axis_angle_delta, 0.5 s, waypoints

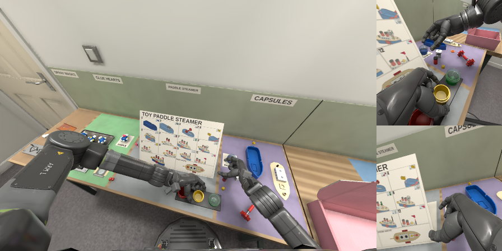R 351 -171 109, 42 63 -65, 83 -55 0, 40, tips 15 9 125, 15 84 125, 6 43 75, -10 40 66, -21 39 60. L 250 -49 30, -47 -39 -79, -63 77 0, 39, tips 15 -9 124, 15 -84 125, 7 -43 73, -10 -40 62, -21 -39 58. Base. Head -1 46. Camera 71 -2 677, 70 -1 -72, -1 -100 0

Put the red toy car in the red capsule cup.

right position: 0.0 0.0 0.0; gripper: 4.1; thumb: 0.0 0.0 0.0; index: 0.0 -0.1 0.0; middle: 0.0 0.0 0.0; little: 0.0 0.0 0.0
left position: 0.8 1.9 4.0; rotation: -0.09 -0.01 1.00 2.5; thumb: 0.0 0.0 0.0; index: 0.0 0.1 0.0; middle: 0.0 0.0 0.1; ring: 0.0 0.0 0.4; little: 0.0 0.0 0.1
base: 0.0 0.0 0.0
